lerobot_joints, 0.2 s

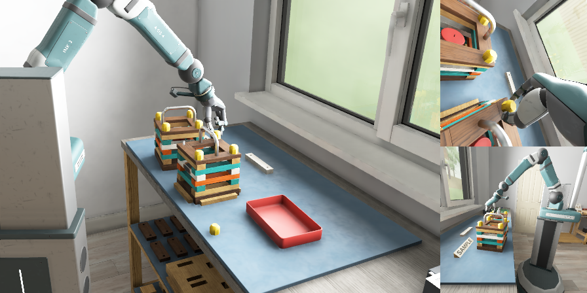R joints 61 27 110 9 -26, 326 -485 178, -24 -12 -96, 76 -64 -11, 14, tips 16 25 124, 16 67 124, 7 43 71. Torso joints 663. Base. Camera -1079 -396 714, 92 -7 -38, -6 -100 3
{"j1.pos": 61.2, "j2.pos": 27.3, "j3.pos": 110.0, "j4.pos": 9.4, "j5.pos": -26.4, "grip.pos": 15, "thumb_x.pos": 15.6, "thumb_y.pos": 25.5, "thumb_z.pos": 123.9, "index_x.pos": 16.2, "index_y.pos": 66.5, "index_z.pos": 124.4, "middle_x.pos": 6.7, "middle_y.pos": 43.4, "middle_z.pos": 71.3, "t1.pos": 662.7, "forward.pos": 0.0, "left.pos": 0.0, "turn_left.pos": 0.0}

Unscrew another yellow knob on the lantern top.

{"j1.pos": 62.9, "j2.pos": 27.9, "j3.pos": 108.2, "j4.pos": 13.2, "j5.pos": -0.8, "grip.pos": 15, "thumb_x.pos": 15.8, "thumb_y.pos": 25.4, "thumb_z.pos": 123.9, "index_x.pos": 16.3, "index_y.pos": 66.6, "index_z.pos": 124.4, "middle_x.pos": 6.7, "middle_y.pos": 43.4, "middle_z.pos": 71.5, "t1.pos": 662.7, "forward.pos": 0.0, "left.pos": 0.0, "turn_left.pos": 0.0}
